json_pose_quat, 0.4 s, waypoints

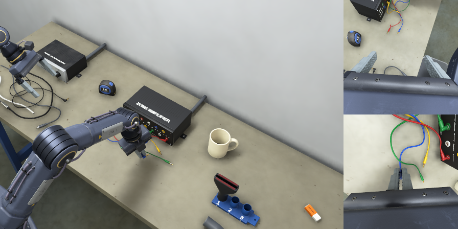R 566 -322 52, 17 -13 -98, 94 -28 20, 6. L 502 77 237, 17 -59 -79, -96 -28 0, 110. Camera -53 -854 1233, 55 36 -76, 58 -81 3
{"right": {"position": [0.566, -0.322, 0.052], "rotation": [0.100, 0.801, 0.590, 0.030], "gripper": 0.006}, "left": {"position": [0.502, 0.077, 0.237], "rotation": [0.193, 0.758, -0.566, 0.259], "gripper": 0.110}}

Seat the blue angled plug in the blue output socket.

{"right": {"position": [0.615, -0.233, 0.065], "rotation": [0.172, 0.722, 0.669, -0.040], "gripper": 0.000}, "left": {"position": [0.503, 0.078, 0.236]}}
